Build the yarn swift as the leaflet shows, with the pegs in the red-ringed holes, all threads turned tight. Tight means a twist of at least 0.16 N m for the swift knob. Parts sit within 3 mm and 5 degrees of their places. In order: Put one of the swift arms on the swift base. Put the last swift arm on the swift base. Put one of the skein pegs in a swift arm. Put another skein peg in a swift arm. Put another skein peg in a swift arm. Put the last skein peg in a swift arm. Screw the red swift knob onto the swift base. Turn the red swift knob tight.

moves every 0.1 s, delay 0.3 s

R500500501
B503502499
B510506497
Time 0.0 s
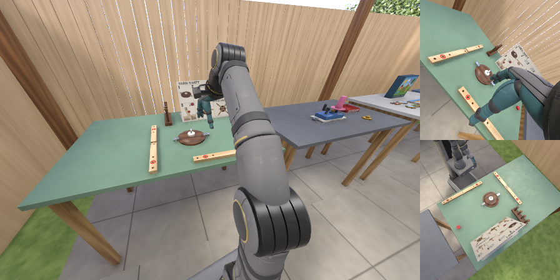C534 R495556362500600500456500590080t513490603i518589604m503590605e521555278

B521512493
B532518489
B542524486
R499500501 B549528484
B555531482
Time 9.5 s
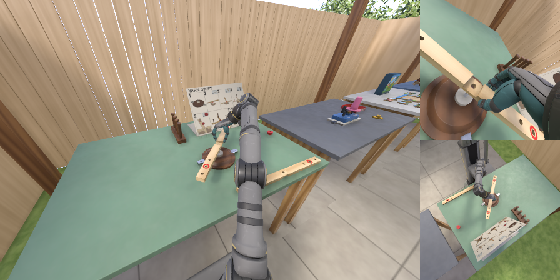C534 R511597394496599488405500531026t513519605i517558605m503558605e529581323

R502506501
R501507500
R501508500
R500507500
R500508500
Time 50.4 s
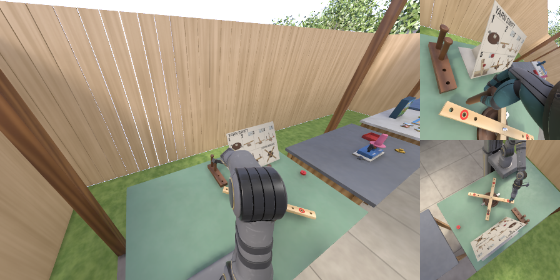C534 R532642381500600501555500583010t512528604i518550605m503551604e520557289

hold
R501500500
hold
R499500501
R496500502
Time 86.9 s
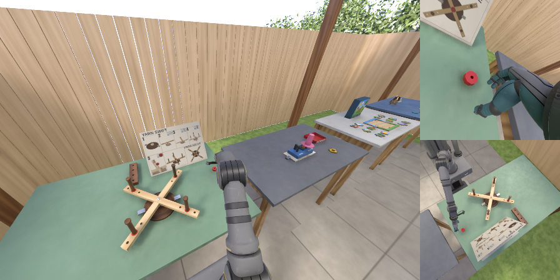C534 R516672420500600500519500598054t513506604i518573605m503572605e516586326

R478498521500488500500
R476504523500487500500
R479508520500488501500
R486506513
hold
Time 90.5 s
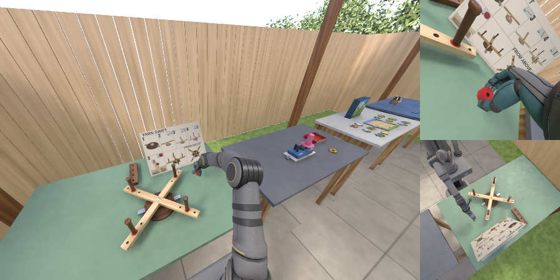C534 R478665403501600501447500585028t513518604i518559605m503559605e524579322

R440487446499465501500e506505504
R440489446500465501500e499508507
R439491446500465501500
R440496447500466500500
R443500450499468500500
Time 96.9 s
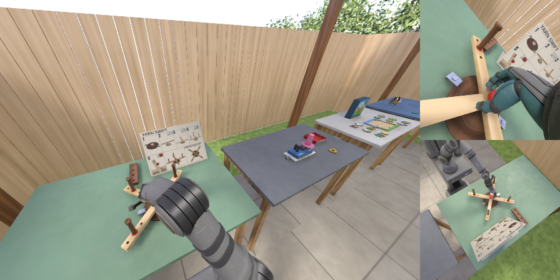C534 R426665354500600500456500590041t513512605i519565605m503567606e485569290

R499501515m499498500
R500501521m498498500
R507501524
R516501525
R527501522m498504500
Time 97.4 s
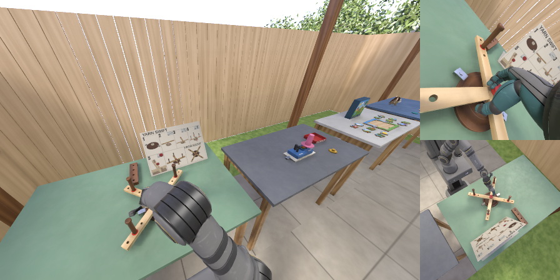C534 R429664351500600500455500589048t513509605i518569605m505568605e487568288

R532501516m496498499
R530500504m497495499
R526500495m498495500
R519500487i499492500m500498500
R509501481i499490501m501500501
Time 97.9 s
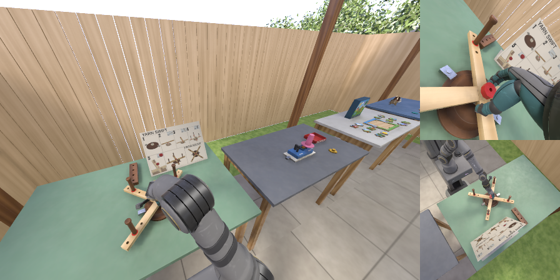C534 R433665358500600500455500589052t513509605i519574605m504573605e489568292

R497500478i500489500m501501500
R486501477i501489500
R477501480i503490500
R470501486e491505498
R470502497i503503501m501501500
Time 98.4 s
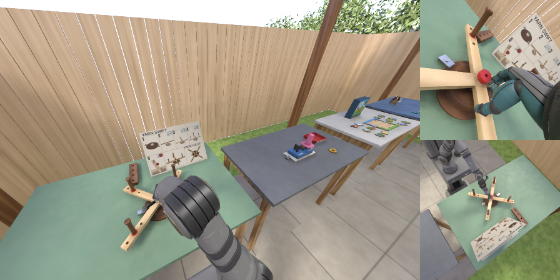C534 R439665355500600500457500590050t513509605i515573605m503569605e490565288

R471503504i502505501
R479504514i501506500m503512503
R491505521i500505500m502515504
R505505525i499503500m501518504
R516505526m501520504
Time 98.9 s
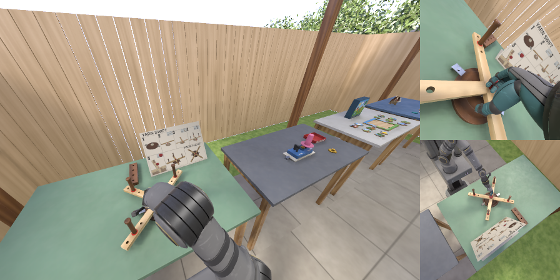C534 R431664351500600501457499590040t513509605i518564605m503558602e487567287

R526503522m500517502
R530502514m498507500
R528500504m497497500
R526500496m497492500
R519500487i498492500m498491499
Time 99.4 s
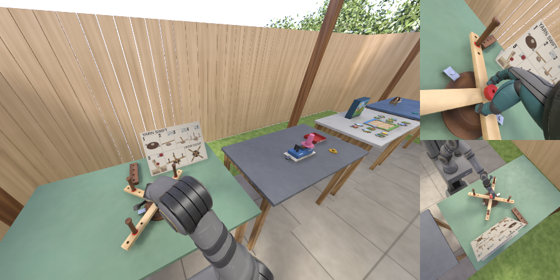C534 R431665357500600500455500589053t513509605i518571606m506578606e488569292

R509500481i499490500m500494499
R497500477i500489500
R486500477i501489500
R476501480i503490500m500499500
R470501486
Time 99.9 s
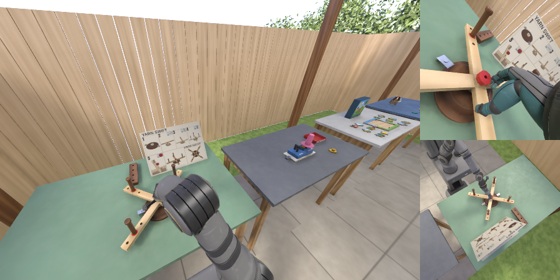C534 R439665356500600500456500590052t512509605i516575605m503571605e490566289

R470502497i503502500
R471503505i502505500m502507501
R480504515i500506501m502513503
R492505522i500505500m502516503
R505505525m501518503
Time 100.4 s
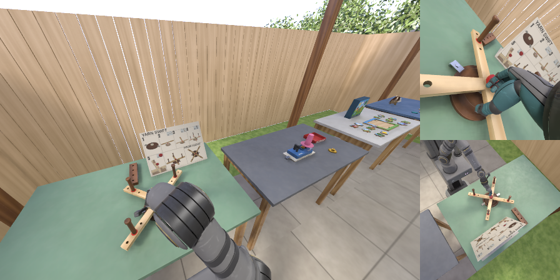C534 R433664351500600501457499590040t512509605i518563605m502559603e487566285

R515504527m500519503
R515502526m498515502
R508501522m497505501
R501500515m498496500
Ri499500501m499491500
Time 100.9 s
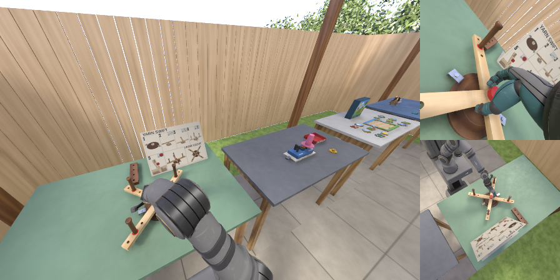C534 R429665356500600500455500589050t513509605i518569605m507575605e487569291

Rm500491499
hold
hold
R493500495
R488500490
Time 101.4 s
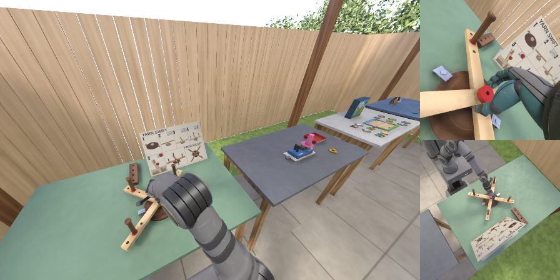C534 R431666361500600500456500590050t512509605i518570606m504572606e487570295

R489500483
R497499481
R507499490
R515499502
R522500509m499497500
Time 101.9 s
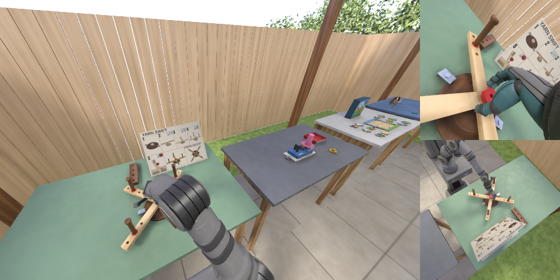C534 R428666359500600500456500590049t512509605i517570606m504570605e486570293

R528500510m499494500
R529500503i500499499m498493499
R527500496i500495499m499494499
R520501487i499492500m500498500
R510500481i499489500m500501500
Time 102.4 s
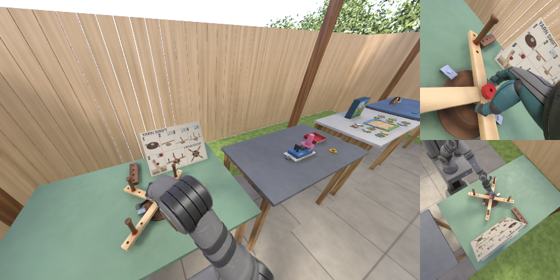C534 R433665358500600500455500589052t512509605i518574606m504573606e488568292

R499500477i500488500
R487500476i501487500m500502500
R477500480i503490500
R470501486
R470502496i503502501
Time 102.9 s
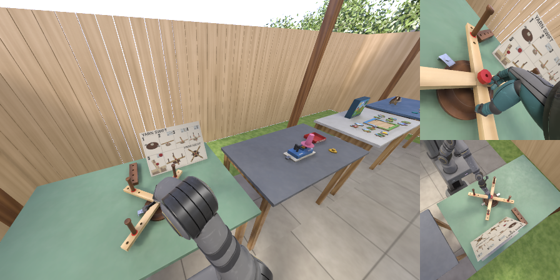C534 R439666355500600500457500590049t512509605i515573605m503569605e489566288

R471503504i502505501
R479504514i500506501m502513503
R491505521i499505500m502516503
R505505525i499503500m501518504
R515504527m500519504
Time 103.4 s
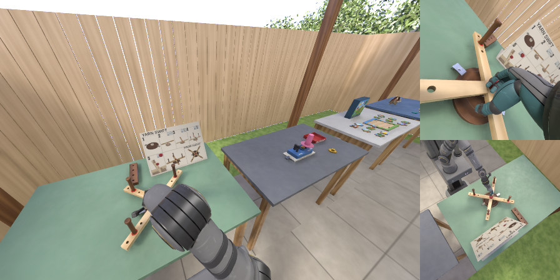C534 R431665351500600501456499590039t513509605i518564605m503558602e486567286

R515502526i500501500m499515502
R509501522m498505500
R501500515m498497500
Rm498492499
Rm499491499
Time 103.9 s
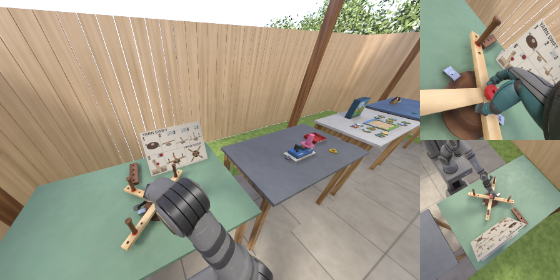C534 R431666358500600500455500590052t513509605i518570606m505578606e486569291

hold
hold
hold
R501500500500486500500t500503500i500495500m500495500
R501501500499471500500
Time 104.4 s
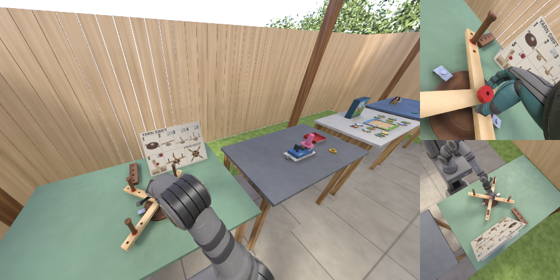C534 R431666361500600500456500590049t512509605i518570605m503570605e487570294

R502501500499458500500t500504500i500495500m500495500e551501550
R501499501500452501500t500504500i500495500m500495500
R500496501500449502500t500504500i500495500m500495500e568521563
R500494502500445502500t500504500i500499500m500495500e569535564
R500493502500439502500t500505500m500501500
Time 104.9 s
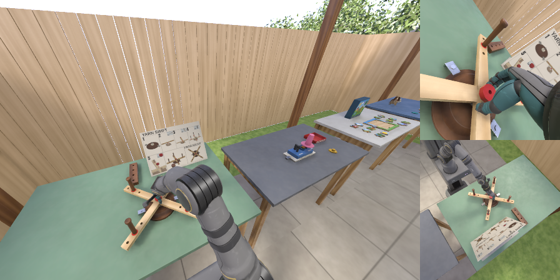C534 R431667361502600499433502574040t513512605i518565606m503565605e493570301

R500493502500439503500t500505500m500501500
R501493503500454504500t500505500
Rt500506500
Rt500505499i500496499m500497499
Rt500510497i500491498m500495498
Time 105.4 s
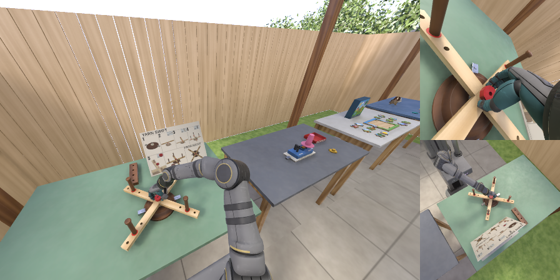C534 R431667361502600500400502510033t513518605i518563606m503563606e516583325

Rt500516495i500487497m500494498
Rt500519494i499487497m501494498
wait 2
R499499500500522499500
R499500500500543499500
R499500500500556499500
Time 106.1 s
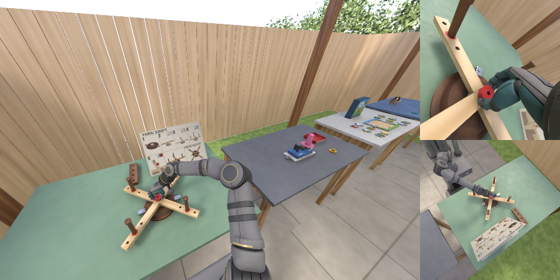C534 R431666361500600500400500494027t514521604i518561605m504561604e520591330

R500500500501557500500
R501500502501554501500
R501499502501552501500
R502499503501552501500t506519495m500494499e433487432
R502498504501550501500
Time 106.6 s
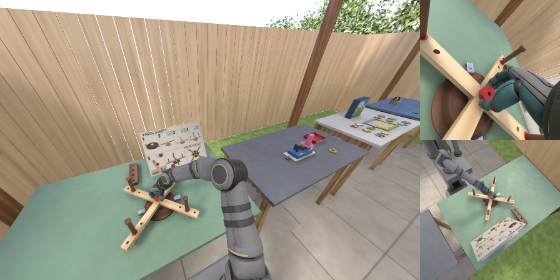C534 R430667361502600499408502538027t511520604i518560605m504561604e510577319

R502498504501542501500t509518495m499492499
R502498504502533500500
R501500500500490500500t511519495
R499500499
hold
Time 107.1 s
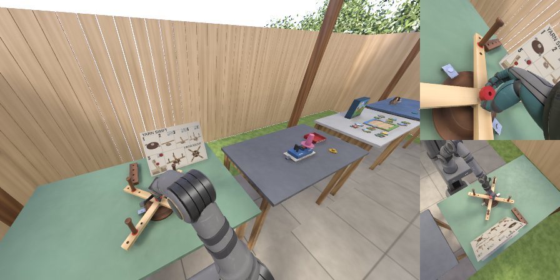C534 R430666361500600499449501586028t507521604i518560605m504562605e488570296

Rt510519495m501496499
hold
R498500498500500500500
R498500498500506500500
R497500498500509500500t506518494i499487497
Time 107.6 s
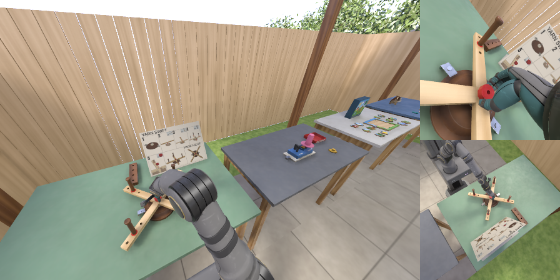C534 R431667361501600499443501582026t512521604i518561605m503559605e490570298

R497500499500508500500
hold
R498500499
hold
hold
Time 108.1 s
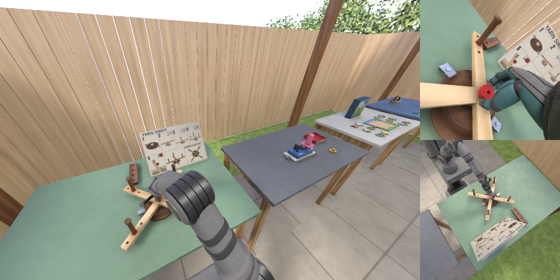C534 R431666361501600499447501585026t511521604i517561605m503560605e488570296

R498500499500505500500
R498500499500509500500
R498500499500510500500t509518494
R498500499
hold
